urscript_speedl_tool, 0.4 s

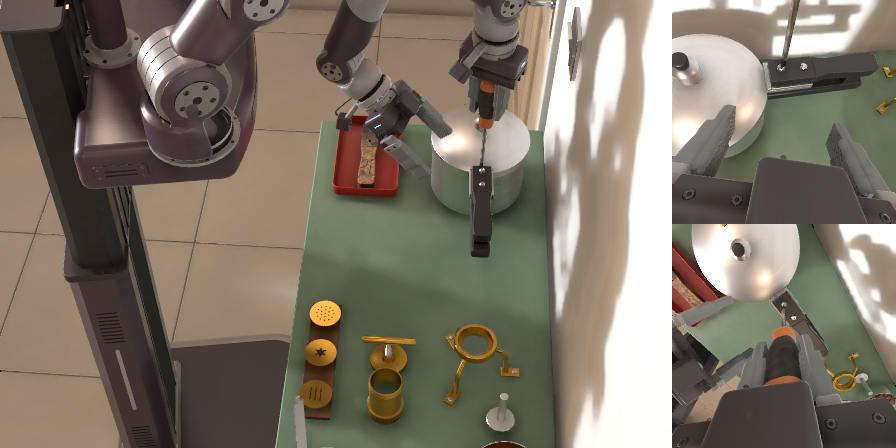R 213 1234 1294, 0 100 0, 87 0 -50, 30. L 132 1359 1320, 68 67 -29, -39 1 -92, 93. Base. Camera 1534, -2 76 65, 100 2 0

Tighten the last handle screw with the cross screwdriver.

speedl(in_tool([0.002, 0.006, 0.001, 0.01, 0.00, -2.18]), a=5) # right
rq_move(199) # right
speedl(in_tool([0.000, 0.000, 0.000, 0.00, 0.00, 0.00]), a=5) # left
rq_move(3) # left
set_base([0.000, 0.000, 0.000])
